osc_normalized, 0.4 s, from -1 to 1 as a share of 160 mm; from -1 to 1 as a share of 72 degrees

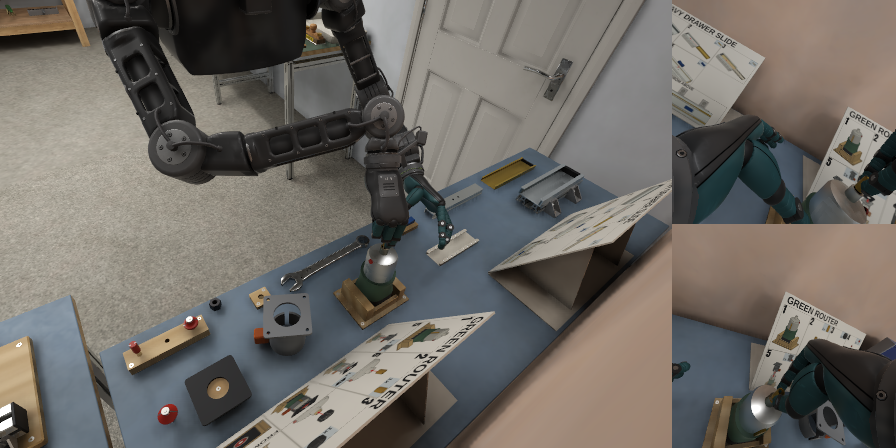R 600 4 201, 3 0 -100, 89 -46 2, 0, tips 16 35 124, 17 56 126, 6 45 62, -10 43 56. L 591 113 152, 45 -76 -47, -86 -51 -1, 96, tips 15 12 123, 21 -106 124, 4 -106 125, -13 -107 122. Camera 890 -379 695, -54 46 -71, 58 81 9

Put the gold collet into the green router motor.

[0.001, -0.003, 0.014, -0.027, 0.000, 0.000, 1.00, 0.000, 0.000, 0.000, 0.000, 0.000, 0.000, 0.000, 0.000, 0.000, 0.000, 0.000, 0.000, 0.000, 0.000, 0.000, 0.000, 0.000, 0.000, -1.00, 0.000, 0.000, 0.000, 0.000, 0.000, 0.000, 0.000, 0.000, 0.000, 0.000, 0.000, 0.000]
